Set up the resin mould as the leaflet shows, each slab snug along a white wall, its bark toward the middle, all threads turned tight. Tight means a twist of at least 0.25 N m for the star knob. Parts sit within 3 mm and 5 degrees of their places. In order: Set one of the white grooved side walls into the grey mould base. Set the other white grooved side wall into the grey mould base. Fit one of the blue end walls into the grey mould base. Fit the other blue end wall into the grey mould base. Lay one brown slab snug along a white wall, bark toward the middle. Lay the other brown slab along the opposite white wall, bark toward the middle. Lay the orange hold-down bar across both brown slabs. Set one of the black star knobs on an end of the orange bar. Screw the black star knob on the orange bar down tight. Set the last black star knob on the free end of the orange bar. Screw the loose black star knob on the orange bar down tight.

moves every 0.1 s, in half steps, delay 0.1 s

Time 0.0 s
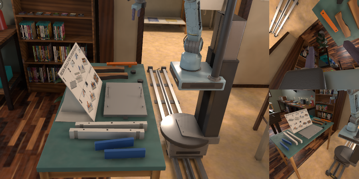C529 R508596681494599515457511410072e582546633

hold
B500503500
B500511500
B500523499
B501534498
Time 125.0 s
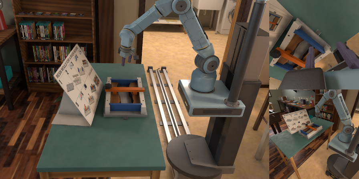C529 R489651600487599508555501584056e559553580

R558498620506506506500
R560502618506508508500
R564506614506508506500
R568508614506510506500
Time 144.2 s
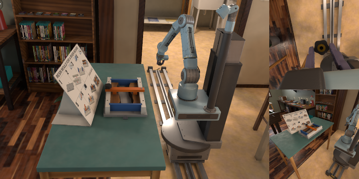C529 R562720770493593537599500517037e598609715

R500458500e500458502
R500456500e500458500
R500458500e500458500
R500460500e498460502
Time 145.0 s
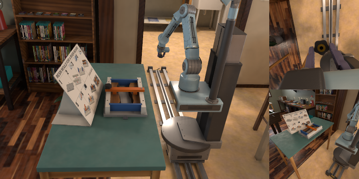C529 R562702770493593537599500517037e598591715

R500458500e500458500
R500458500e502458500
R500456500e502458500
R500458500e500458500
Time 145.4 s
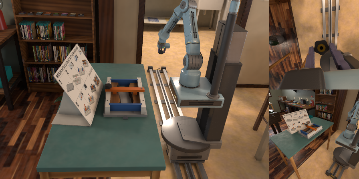C529 R562694770493593537599500517037e598582715

R500460500e498460500
R500460500e498460500
R500458500e500458500
R500458500e500458500
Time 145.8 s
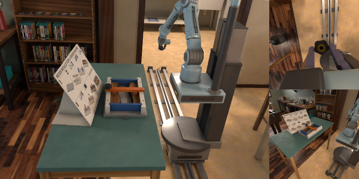C529 R561685770493593537599500517037e598573715

R500458500e500458500
R500458500e500458500
R500458500e500458500
R500460500e498460500
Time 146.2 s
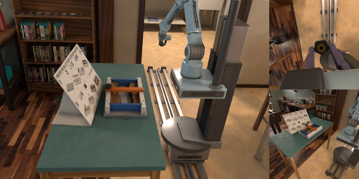C529 R561674770493593537599500517037e598563715

R500462500e498462502
R500468500e494462504
R500474500e492468506
R500480500e494476504
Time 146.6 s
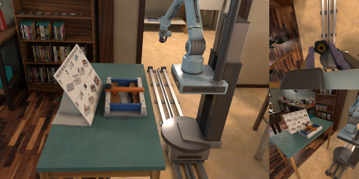C529 R562667770493593537599500517037e597555715

R500486500e498486500
hold
hold
hold
hold
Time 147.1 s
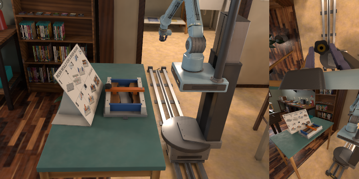C529 R561665770493593537599500517037e597551716

R492494512506500500500
R482490524514500500500
R474490528518498502500e446498482
R470488526518498504500e442498478
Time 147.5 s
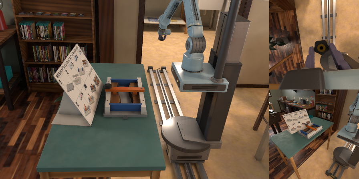C529 R560664773493591542599500517037e593551715

R470486524516498506500e456500484
R468484524516496506500e486502498
R448480526520492512500
R426474528524490520500
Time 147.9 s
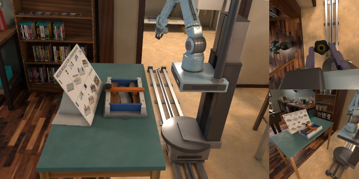C529 R552660779487583554598502520037e585552712

R406470521522486528500
R392468509518480532500
R384470493512476534500e536532548
R384474477506474532500e530536548
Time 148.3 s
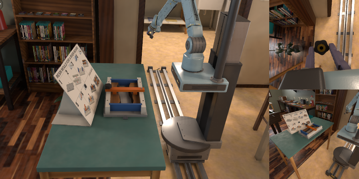C529 R531654782464570562593517534037e591556720

R390480465500472528500e518536542
R396484457494472522500e506532536
R408488453492474516500e496528528
R418492452492476512500e486524520
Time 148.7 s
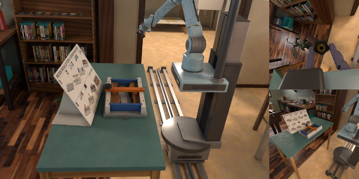C529 R507651775441562551579534550037e594563728

R424494454494478508500
R430492458498482506500
R438494462498488502500
R446498466498492496500
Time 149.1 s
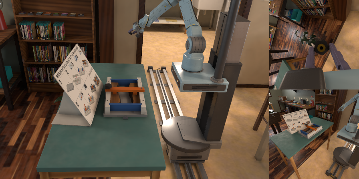C529 R492649765431560540569540560037e589567731

R456506466496496490500
R468516466490502486500
R478520466486504484500
R486518470486504484500
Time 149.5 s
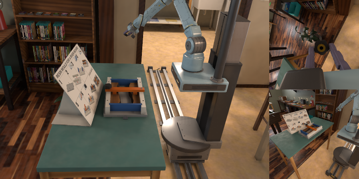C529 R483651759434566536571538560037e576564723

R492516472488506486500
R494516472488506486500
R496516470488504486500
R496516468486504486500
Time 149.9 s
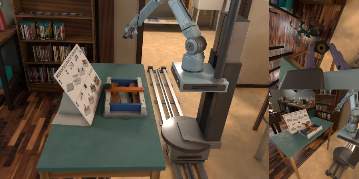C529 R481655751444577530577536553037e562560709

R498516466484504486500
R498516464484504486500
R498518450478504482500e454508444
R496524428470504478500
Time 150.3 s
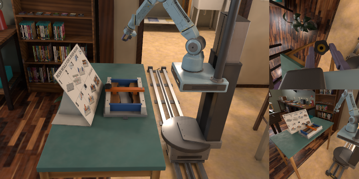C529 R480658745451584523581534547037e549559693

R495524412466504476500
R493522406466502476500
R491518404466500478500
R489516402466500480500
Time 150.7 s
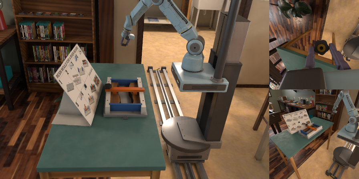C529 R479663724469595500589529536037e541562682

R489516402468498482500
R489514400468498482500
R491512398466498482500
R491512394466496482500
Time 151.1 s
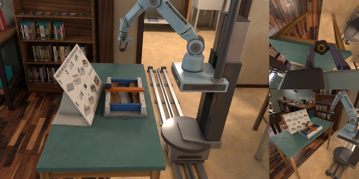C529 R476666703483596477592524530037e536565676

R493510396466496482500
R495510392466498480500
R497506392466498480500
R499502392464496480500
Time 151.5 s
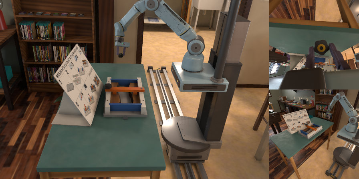C529 R475669679497589454595517527037e531570674

R499498396464496480500
R501494396466498478500
R503494402468498478500
R503498414470498480500
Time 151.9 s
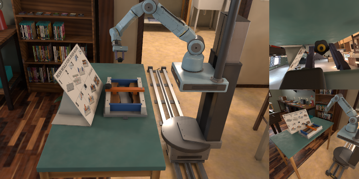C529 R475668656511573433596508525037e527575672

R502508430476498484500
R502518448482498488500
R502526470490498492500
R500534488496500496500
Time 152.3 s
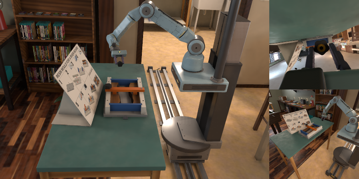C529 R476671642520560423597501526037e522582670

R500530498
R500524502
R500514502
hold
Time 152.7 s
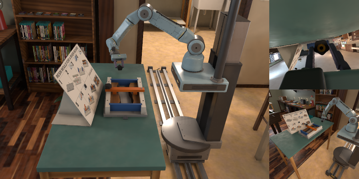C529 R476676642521559422597500526037e519586670

R500502500
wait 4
R500504500
R500506500
R500508500
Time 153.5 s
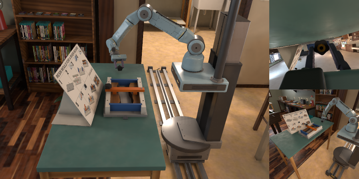C529 R476677642521559422597500526037e519587670

R500506500
R500506500
R500504502
R500504502
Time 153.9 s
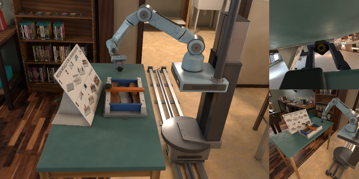C529 R476679642521559422597500526037e519588670

R500504500
R500506498
hold
R500504500
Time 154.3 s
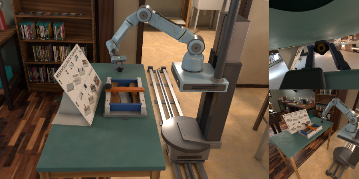C529 R476680642521559422597500526037e518589670

R502504502
R502506502
R500500500
hold
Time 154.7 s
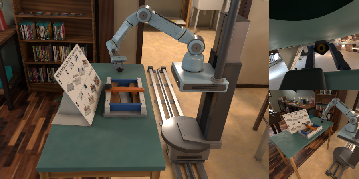C529 R476680642521559422597500526037e518589671

hold
hold
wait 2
R500500500500500500515
hold
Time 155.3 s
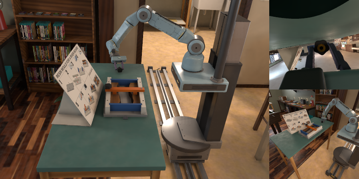C529 R476680642521559422597500526037e518589670

hold
hold
R496494506
R488484520
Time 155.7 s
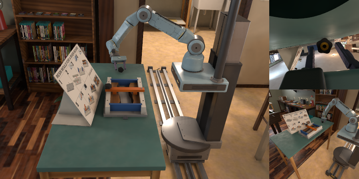C529 R476680642521559422597500526053e518589670

R484478528502500500505
R488478524506500502500
R494486512518500504500
R498494498530500508500
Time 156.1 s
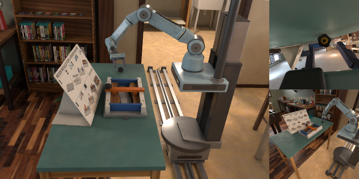C529 R473676647520561423597500526058e519588672

R502500486544500512500
R504500482554500514500
R504500480560500514500
R502500480564500516500
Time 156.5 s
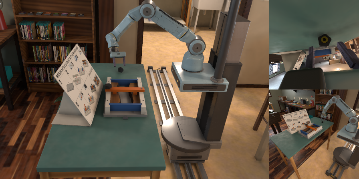C529 R473675645514582445597500526058e524578658

R502498482566500516500
R504496484564500516500
R504494484564500516503e545494382
R502492484566500516500e545504390
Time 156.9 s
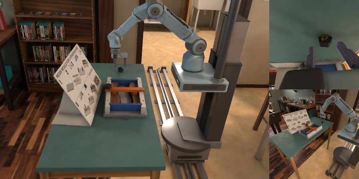C529 R474675641503599489597500526058e532571632

R502492484562500516500e543520388
R502494484556500514500e541538382
R502492486546502512500
R500492490534502508500
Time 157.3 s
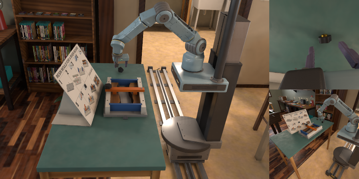C529 R474673637491594533597500526061e542575608

R500496496522500504500
R500500498510500502500
hold
hold
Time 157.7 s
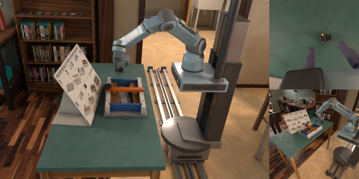C529 R474671636487587548597500526061e546581597

hold
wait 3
R502502502
hold
hold
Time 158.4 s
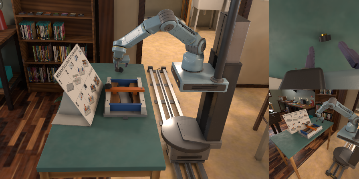C529 R474672636487587548597500525061e546581597

hold
R504508510
R508518518500500500494
R506528524
R502534524502500500493
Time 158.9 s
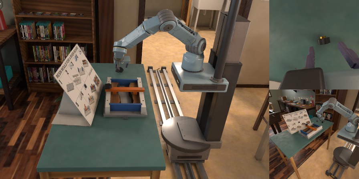C529 R475674638487587548597500525059e545581597

R502534522
R500524514500500500491
R502512510
R504504504500500500481
